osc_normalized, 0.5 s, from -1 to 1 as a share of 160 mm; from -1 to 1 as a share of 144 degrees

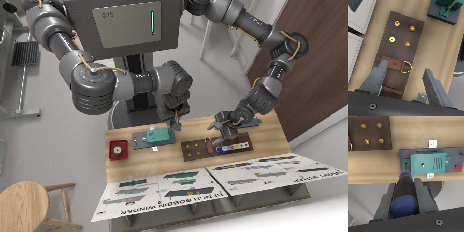R 389 99 168, 0 0 -100, 12 -99 0, 29. L 460 266 93, 2 -42 -91, -100 -3 0, 60. Base. Camera 753 -26 1002, -41 15 -90, 24 97 5

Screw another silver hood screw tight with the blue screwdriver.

[0.004, 0.002, -0.001, 0.000, -0.001, -0.424, 0.97, 0.000, 0.000, 0.000, 0.000, 0.000, 0.000, -0.08, 0.000, 0.000, 0.000]
